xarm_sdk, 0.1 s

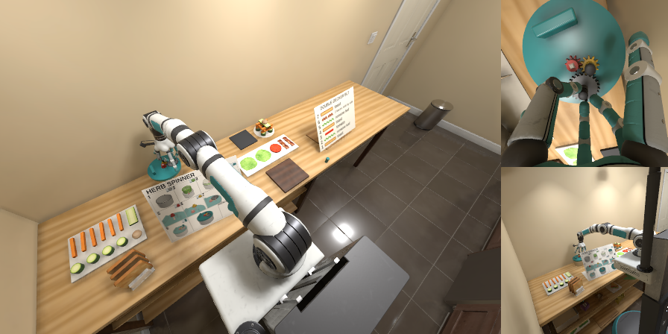R 796 123 987, 0 5 -100, 26 -96 -5, 22, tips 0 -21 146, 97 -32 142, 10 13 146, -11 15 146, -100 -33 140. Base. Camera 6 143 1740, 50 -36 -79, -59 -81 0
arm.set_servo_cartesian([796.2, 122.5, 986.6, -176.9, -0.6, 15.2])
arm.set_gripper_position(116)
arm.move_thumb(0.0, -20.8, 146.2)
arm.move_index(96.7, -31.7, 142.0)
arm.move_middle(10.1, 13.4, 146.3)
arm.move_ring(-11.2, 15.2, 146.1)
arm.move_little(-100.4, -32.5, 139.7)
base.move(0.0, 0.0, 0.0)

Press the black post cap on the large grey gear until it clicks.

arm.set_servo_cartesian([795.3, 125.0, 997.5, -179.8, -0.2, 15.3])
arm.set_gripper_position(78)
arm.move_thumb(0.0, -17.3, 146.3)
arm.move_index(113.1, -36.5, 129.3)
arm.move_middle(7.1, 10.4, 146.3)
arm.move_ring(-9.2, 12.2, 146.1)
arm.move_little(-112.9, -36.3, 129.1)
base.move(-0.1, 0.1, 0.0)
